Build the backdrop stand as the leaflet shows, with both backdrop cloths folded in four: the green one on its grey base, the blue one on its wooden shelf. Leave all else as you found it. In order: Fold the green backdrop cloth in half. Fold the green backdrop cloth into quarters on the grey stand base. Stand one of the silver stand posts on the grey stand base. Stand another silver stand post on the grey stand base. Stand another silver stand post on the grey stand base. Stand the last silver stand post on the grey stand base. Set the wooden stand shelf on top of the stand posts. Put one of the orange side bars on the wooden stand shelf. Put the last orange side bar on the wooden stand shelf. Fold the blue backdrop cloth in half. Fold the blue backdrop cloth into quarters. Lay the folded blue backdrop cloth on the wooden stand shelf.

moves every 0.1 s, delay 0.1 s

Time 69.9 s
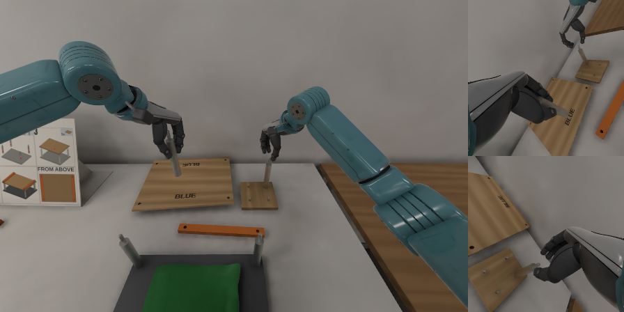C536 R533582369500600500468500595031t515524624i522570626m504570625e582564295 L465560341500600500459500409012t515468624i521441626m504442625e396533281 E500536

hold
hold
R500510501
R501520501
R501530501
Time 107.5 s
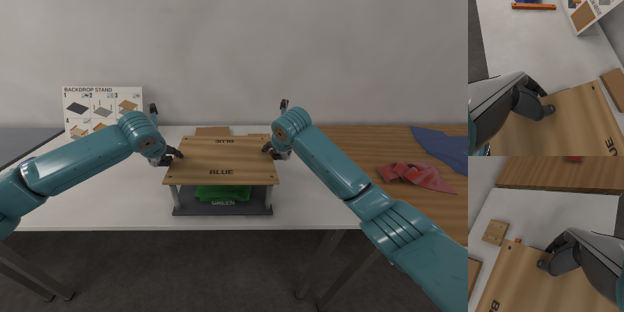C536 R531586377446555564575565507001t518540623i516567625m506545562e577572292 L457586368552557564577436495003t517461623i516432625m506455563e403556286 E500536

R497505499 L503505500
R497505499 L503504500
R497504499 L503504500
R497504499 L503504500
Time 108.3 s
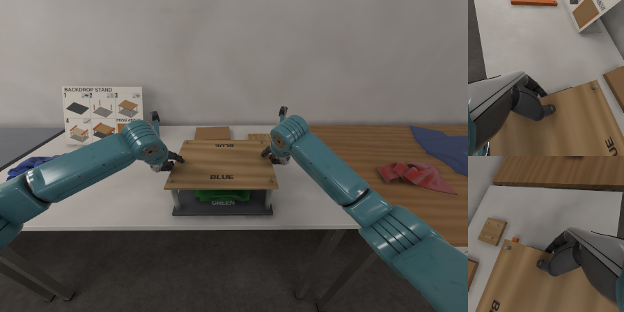C536 R531591378446555564575565507001t517540623i516567625m506545562e577574291 L457591368552557564576436495002t517461623i516432625m506455562e403559285 E500536

R497500499
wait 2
Rt496505498i502490498 Lt496495498i501510498
Rt499500500i500499500 Lt500499500i500501500
Rt500499500i500501500 Lt500501500i500499500
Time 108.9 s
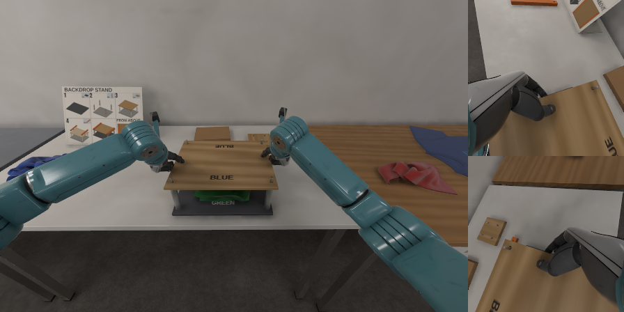C536 R531591377446555564575565507001t518540623i516568625m506545562e577575291 L457591368552557564577436495003t517461623i515432625m506455562e403559285 E500536

Rt500498500i500501500 Lt500502500i501499500
Rt500497500i501501500 Lt500503500i501499500
Rt500496500i501501500 Lt500504500i501498500
Rt499485501i500508500m500498503 Lt499515501i500491500m500502503
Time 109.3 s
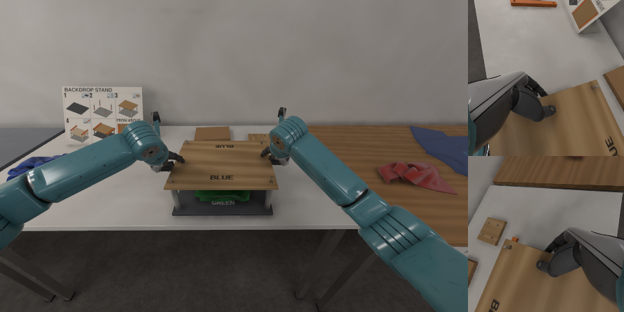C536 R531591377447556563576565507005t518538623i516571626m506545562e577574291 L457591368552558563577437495006t517463623i516429626m506455563e404559285 E500536

Rt498479501i500515499m500499505 Lt498521501i499484499m500503506
Rt498475501i500522499m500499510 Lt498524501i499481500m500501510
Rt499477501i500519500m500500509 Lt499522500i500482500m500500508
Rt499479500i499513501m500500508 Lt500521500i500486500m500499507
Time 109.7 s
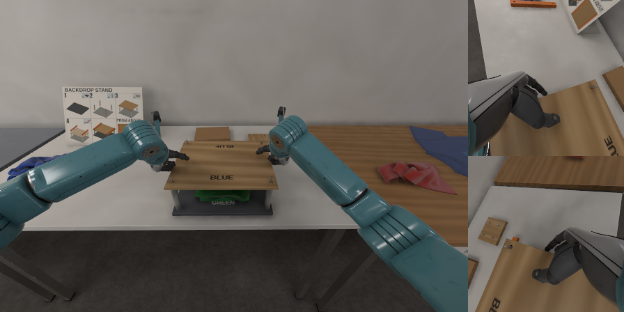C536 R531590378447556564576564507036t516515624i516589625m506543569e577574292 L457591369551558564577437494036t515486625i515411625m506458569e404559286 E500536

Rt500480500i500512499m500501508 Lt500519500i500488499m500499508
Rt500483498i500509498m500502508 Lt500517498i500491498m500498508
Rt500489498m500502507 Lm500497507
Ri500502499 Lm500497505
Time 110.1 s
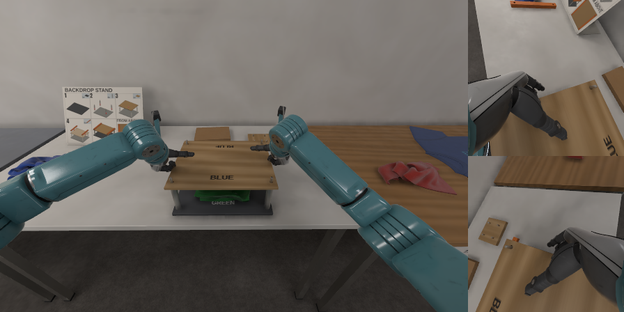C536 R531590378447556564576564507068t515491624i515605624m506543577e577574292 L457590369551558564578437494067t515509624i515397624m506457576e404558286 E500536

Li500497499
Rm500502502
R498504501t500499500m500502501
L502505501m499499502
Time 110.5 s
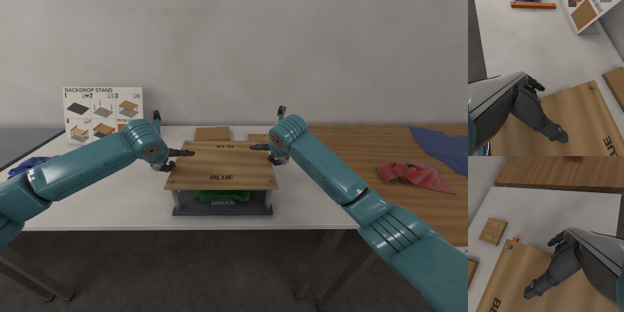C536 R531590378447556564576564507071t515488623i515605624m506544578e577574292 L457590369551558564578437494071t515512623i515396624m506456578e404558286 E500536

Rm500501501
Lm499499501
Rm500501500 Lm500499501
Lm500499500
Rm500500499
Lm501500500
Lm501500500
Rm500499500 Lm501500499
Rm500499499
Lm500501500
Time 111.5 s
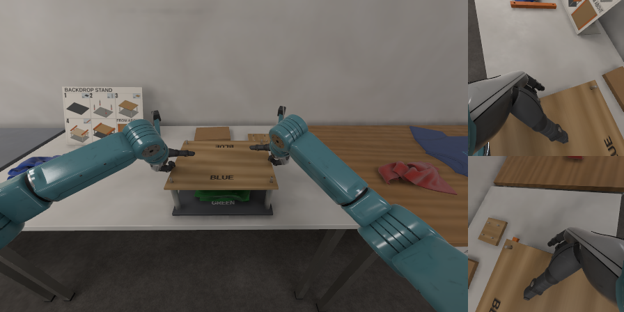C536 R531590377447556564576564507072t515488623i515605624m506544575e577574292 L457590369551558563578437495071t515512623i515396624m507456575e404558286 E500536

hold
hold
Rm501499500
hold
hold
Lm500501500
Rm500499500
hold
hold
hold
hold
Rm500499500
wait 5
Rm499500500
hold
hold
hold
Lm499500501
hold
R499502500m501500500 L501502500
R503502501 L498503500e497497499
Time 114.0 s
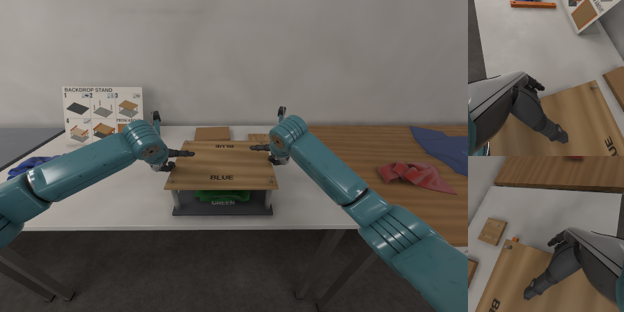C536 R531590377447556564576564507072t515488623i515605624m505543574e577574292 L457591369551558563578437494071t515512623i515396624m505457574e404559286 E500536

R507502501 L493502501
R511501500e511499498 L489501501
R514495500 L486494500m501500500
R515487500 L485487499
